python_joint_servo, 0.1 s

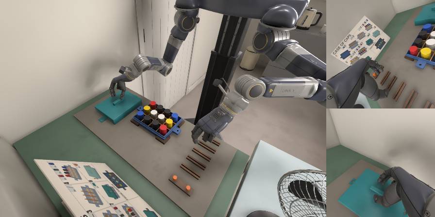R joints 41 23 -46 102 -20 -95 91, 517 -330 106, 41 6 -91, 13 -99 -1, 37, tips 15 21 124, 23 73 126, 6 73 125, -10 40 66, -21 39 60. L joints 59 78 -91 106 63 -58 26, 505 179 165, 0 0 -100, -91 42 0, 52, tips 15 -13 124, 24 -80 126, 6 -80 125, -10 -40 66, -22 -39 59. Torso joints 598. Base. Camera 888 269 656, -57 -43 -70, -62 79 2
right.servo_j([0.712, 0.404, -0.803, 1.777, -0.345, -1.651, 1.596])
right.gripper.move(0.037)
right.move_thumb(0.015, 0.021, 0.124)
right.move_index(0.023, 0.073, 0.126)
right.move_middle(0.006, 0.073, 0.125)
right.move_ring(-0.010, 0.040, 0.066)
right.move_little(-0.021, 0.039, 0.060)
left.servo_j([1.027, 1.358, -1.585, 1.844, 1.097, -1.017, 0.445])
left.gripper.move(0.052)
left.move_thumb(0.015, -0.013, 0.124)
left.move_index(0.024, -0.080, 0.126)
left.move_middle(0.006, -0.080, 0.125)
left.move_ring(-0.010, -0.040, 0.066)
left.move_little(-0.022, -0.039, 0.059)
torso.move(0.598)
base.move(0.000, 0.000, 0.000)

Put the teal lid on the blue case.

right.servo_j([0.659, 0.424, -0.792, 1.733, -0.391, -1.715, 1.715])
right.move_middle(0.007, 0.073, 0.125)
right.move_ring(-0.010, 0.041, 0.066)
left.servo_j([1.028, 1.359, -1.584, 1.845, 1.098, -1.017, 0.446])
